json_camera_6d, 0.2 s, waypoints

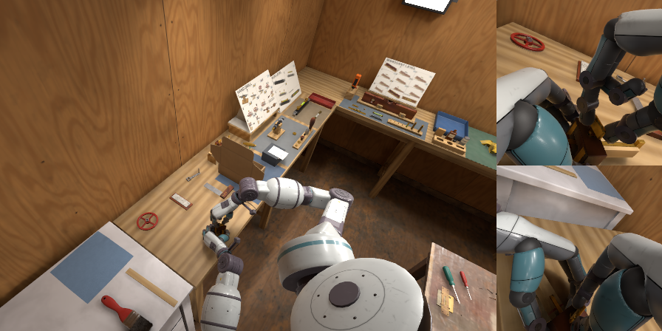R -137 285 1254, -15 69 71, -95 9 -29, 2, tips 14 41 153, 25 72 155, 9 54 90. L -144 323 1283, 16 -18 97, 96 26 -11, 50, tips 21 -22 153, 29 -92 154, 6 -93 154. Base. Camera 1191, 11 -69 -72
{"right": {"position": [-0.137, 0.285, 1.254], "rotation": [0.261, 0.718, -0.645, -0.954, 0.088, -0.288], "gripper": 0.002, "thumb": [0.014, 0.041, 0.153], "index": [0.025, 0.072, 0.155], "middle": [0.009, 0.054, 0.090]}, "left": {"position": [-0.144, 0.323, 1.283], "rotation": [0.231, -0.949, -0.213, 0.960, 0.259, -0.111], "gripper": 0.050, "thumb": [0.021, -0.022, 0.153], "index": [0.029, -0.092, 0.154], "middle": [0.006, -0.093, 0.154]}, "base": [0.000, 0.000, 0.000]}

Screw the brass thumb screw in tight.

{"right": {"position": [-0.137, 0.285, 1.254], "rotation": [0.261, 0.718, -0.645, -0.954, 0.088, -0.288], "gripper": 0.001, "thumb": [0.022, 0.043, 0.153], "index": [0.024, 0.073, 0.154], "middle": [0.009, 0.054, 0.090]}, "left": {"position": [-0.145, 0.324, 1.284], "rotation": [0.225, -0.951, -0.213, 0.962, 0.252, -0.108], "gripper": 0.035, "thumb": [0.025, -0.056, 0.144], "index": [0.029, -0.071, 0.149], "middle": [0.006, -0.078, 0.150]}, "base": [0.000, 0.000, 0.000]}
